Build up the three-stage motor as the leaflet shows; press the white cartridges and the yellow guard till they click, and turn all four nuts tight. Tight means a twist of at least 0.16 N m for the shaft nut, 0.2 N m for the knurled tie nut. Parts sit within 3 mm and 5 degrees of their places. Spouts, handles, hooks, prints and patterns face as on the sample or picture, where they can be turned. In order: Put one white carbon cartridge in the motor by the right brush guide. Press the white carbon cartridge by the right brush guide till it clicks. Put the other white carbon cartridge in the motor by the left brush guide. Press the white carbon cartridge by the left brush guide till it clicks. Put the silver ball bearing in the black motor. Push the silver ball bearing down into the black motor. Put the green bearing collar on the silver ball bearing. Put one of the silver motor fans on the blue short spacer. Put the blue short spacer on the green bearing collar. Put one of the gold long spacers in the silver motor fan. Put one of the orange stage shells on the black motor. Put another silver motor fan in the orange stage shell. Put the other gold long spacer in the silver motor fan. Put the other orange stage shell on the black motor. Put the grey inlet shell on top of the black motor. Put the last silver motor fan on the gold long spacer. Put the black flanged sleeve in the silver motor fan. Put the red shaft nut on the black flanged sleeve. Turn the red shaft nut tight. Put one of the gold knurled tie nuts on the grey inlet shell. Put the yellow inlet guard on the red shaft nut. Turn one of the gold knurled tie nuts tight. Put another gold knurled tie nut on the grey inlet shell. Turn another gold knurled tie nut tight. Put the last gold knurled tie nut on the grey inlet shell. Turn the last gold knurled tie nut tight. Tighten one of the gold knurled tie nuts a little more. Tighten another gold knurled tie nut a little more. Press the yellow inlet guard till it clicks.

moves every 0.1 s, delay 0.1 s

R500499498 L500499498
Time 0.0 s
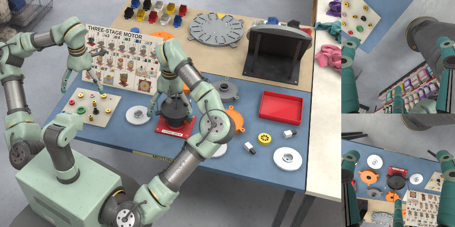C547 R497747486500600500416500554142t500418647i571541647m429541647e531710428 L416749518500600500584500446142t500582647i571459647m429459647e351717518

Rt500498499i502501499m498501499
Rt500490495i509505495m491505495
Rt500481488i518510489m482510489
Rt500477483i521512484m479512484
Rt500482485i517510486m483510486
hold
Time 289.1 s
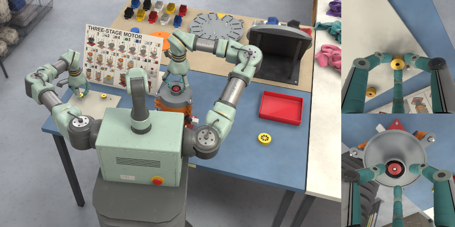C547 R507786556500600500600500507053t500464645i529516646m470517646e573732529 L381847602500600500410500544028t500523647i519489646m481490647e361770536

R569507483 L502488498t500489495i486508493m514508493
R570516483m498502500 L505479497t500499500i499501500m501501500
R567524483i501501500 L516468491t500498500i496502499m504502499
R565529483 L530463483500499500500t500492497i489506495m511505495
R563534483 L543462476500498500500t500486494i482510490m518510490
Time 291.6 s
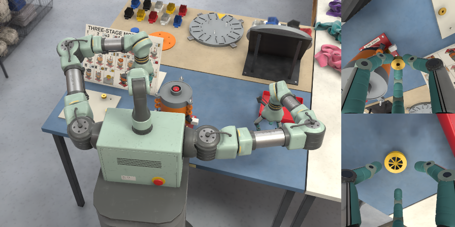C547 R608834533500600500600500507069t500458646i537521647m463522647e619761464 L470790557500600500404500529020t500518646i516491646m484491646e400739553

L529487483i490506495
L515495490
L505498495500499499500
Li490505495
hold
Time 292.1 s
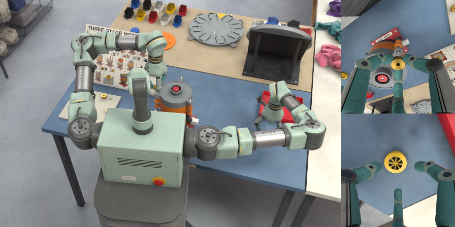C547 R608834533500600500600500507069t500458646i537521647m463522647e619761465 L482785551500600500403500526020t500518646i516491646m484491646e413735554

hold
hold
hold
hold
R498498499 L497499500
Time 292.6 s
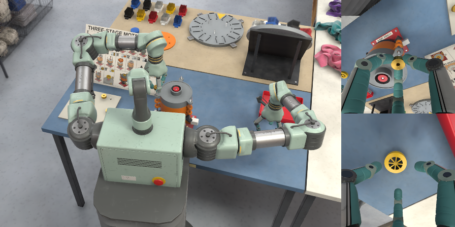C547 R608834533500600500600500507069t500458646i537521647m463522647e619761465 L482785551500600500403500526020t500518646i516491646m484491646e413735554

R497498500 L496499500
hold
hold
hold
hold
R497505497t500497500i502501500m498501500 L499505499500481500500
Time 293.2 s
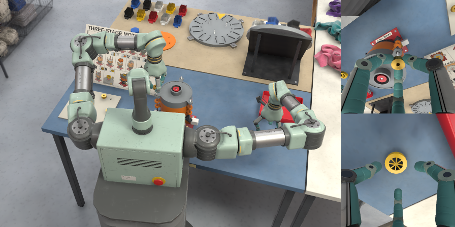C547 R608834533500600500600500507069t500458646i537521647m463522647e619761465 L482785551500600500403500526020t500518646i516491646m484491646e412735554

R495512496 L500510499500464500500
R495523495 L500514499500460500500
R496530497 L500514499500470500500
R498531498 L499514499500484500500i491506495m510505495
R499527499501500500500 L499513499
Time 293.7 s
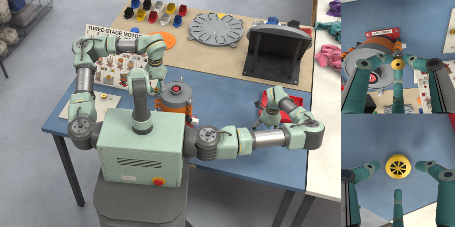C547 R606842532500600499600500507073t500455646i538522647m461522647e619762465 L482789551500600500401500487020t500518646i516491646m484491646e413740555

R499519499 L499509499
R499513499
R499507499
Li489506495m510506495
R499500499
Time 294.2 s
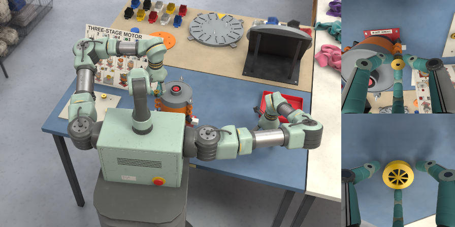C547 R606849532500600500600500507074t500455646i539522647m461523647e619764467 L482792551500600500401500484020t500518646i516491646m484491646e413743556

hold
hold
Rt500508500i493496500m507496500 L499499499500523500500t500487493i483510490m518509490
Rt500502500i497498500m503498500 L498499499500546500500t500480489i475515483m526514483
Rt500510498i487493497m513492497 L498499499500566500500t500479488i474515482m527514482
Rt500518495i477487492m523486492 L498499499500572500500t500480489
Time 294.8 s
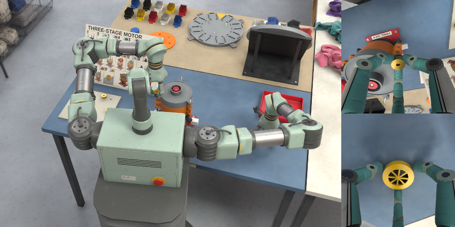C547 R606850532500600500600500507065t500459646i535520647m464521647e619764467 L482793551500600500401500512019t500517645i515491646m485491646e413742556

Rt500525493i471483488m529483488 L499499499500574500500
L499499499500574500500
L499499499500575500500
L499499499500575500500
L499499499500575500500
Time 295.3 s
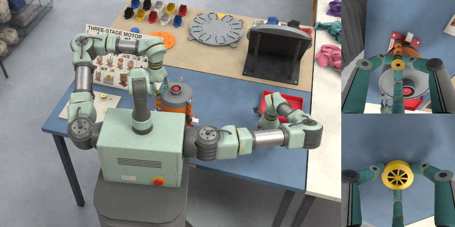C547 R606850532500600500600500507052t500465645i529517645m470516645e619765467 L482793551500600500458500591019t500517645i515491646m485491646e412736554

L499498499500575500500
L498499499500575500500
L498499498500575500500
L498499498500574500500
L499498498500574500500
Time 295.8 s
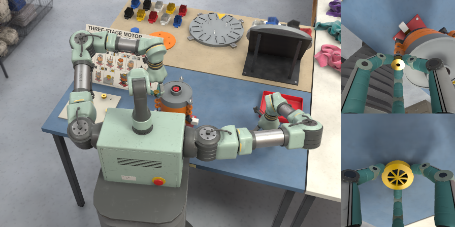C547 R606850532500600500600500507052t500465645i529517645m470516645e619765467 L482793551500600500558500582019t500517645i515491646m485492646e412731552

Rm525487489 L499498499500575500500
L498498499500575500500
L498499499500575500500
L498498498500575500500
L499498499500575500500
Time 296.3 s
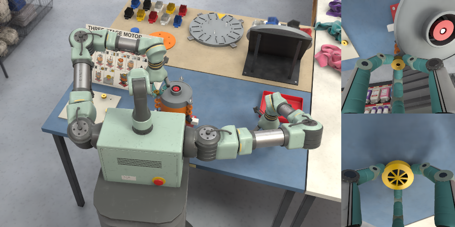C547 R606850532500600500600500507052t500465645i529517645m471517645e619764467 L482793551500600500600500492019t500517645i515491646m485492646e412727551

L498498499500575500500
L498498499500575500500
L498498499500575500500
L498498499500575500500
L498498499500575500500
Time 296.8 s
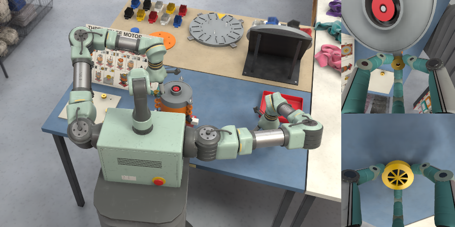C547 R606850532500600500600500507052t500465645i529517645m471517645e619764467 L482793551500600500543500410019t500517645i515491646m485492646e412725550

L498498499500575500500
L498498499500575500500
L498498499500575500500
Rm525488490 L499498499500571500500
L499498499500551500500
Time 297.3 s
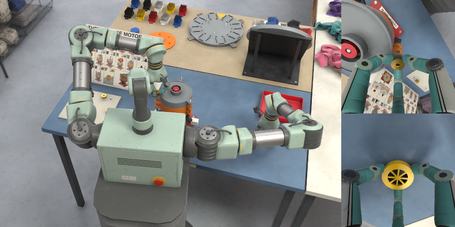C547 R606850532500600500600500507052t500465645i529517645m471517645e619764467 L482793551500600500436500423019t500517645i515491646m485491646e412723549

L499498499500529500500
hold
Li475516482
hold
hold
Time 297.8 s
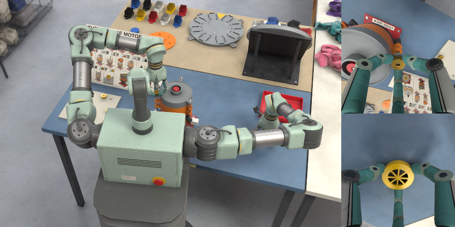C547 R606850532500600500600500507052t500465645i529517645m471518645e619764467 L482793551500600500419500442019t500517645i515491646m485491646e412722549

L498498499500498500500t500490495i486508492m514508492
L498498499500493500500t500499500i499500500m501500500
L498498499500473500500t500501500i501499500m499499500
L499499499500452500500t500503500i502499500m498499500
L499499499500435500500t500504499i502498499m497499499
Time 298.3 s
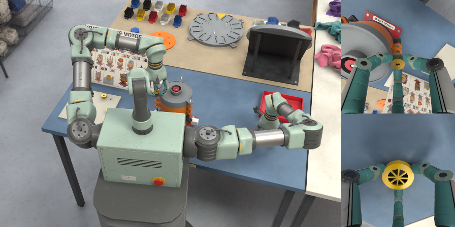C547 R606850532500600500600500507052t500465645i529517645m471518645e619764467 L482792551500600500428500431023t500519646i517490647m484490647e412722549

L499499499500428500500t500505500i504497500m495498500
L499499498500425500500t500505500i504497500m495498500
L498499498501425500500t500503501
Ri474486489m524486490 L498499498501425500500
L499499499501425500500t500501501
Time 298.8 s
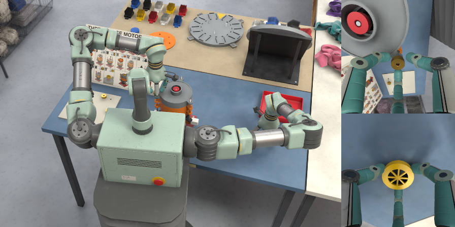C547 R606850532500600500600500507052t500465645i529517645m471517645e619765467 L482793551500600500529500404035t500525646i522487646m478488646e412724550

L499499499500424499500
L499499499500424499500
L498499499500425499500
L499499499500425500500e501510504
L499499499500425500500
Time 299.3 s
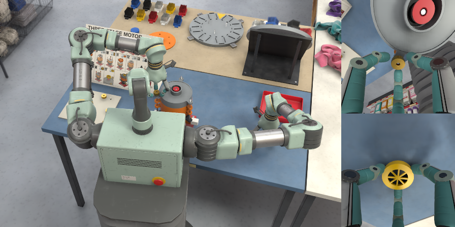C547 R606850532500600500600500507052t500465645i529518645m470517645e619765467 L482793551500600500595500468036t500526647i522487646m478487646e412726550

L499499499500425500500
L499499499500425500500
Rt500519493m526487489 L499498499500425500500
L499499499500424500500
L499499499501424500500
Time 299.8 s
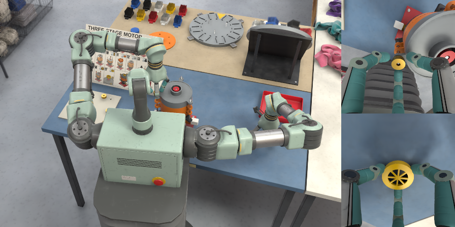C547 R606850532500600500600500507052t500465645i529518645m471517645e619765467 L482793551500600500575500566036t500526647i522487646m478487646e411729552

L499499499500425500500
L499499499500425500500
L499499499500425500500
L499499499500425500500
L498499498500425500500e502515505
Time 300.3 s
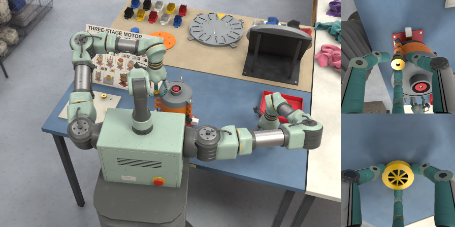C547 R606850532500600500600500507052t500466645i529518645m471517645e619765467 L482793551500600500480500598036t500526647i522487646m478487646e411733553

L499499498500425500500
L498499499500425500500
L499499499500425500500
L499499499500425500500
L499499499500428500500
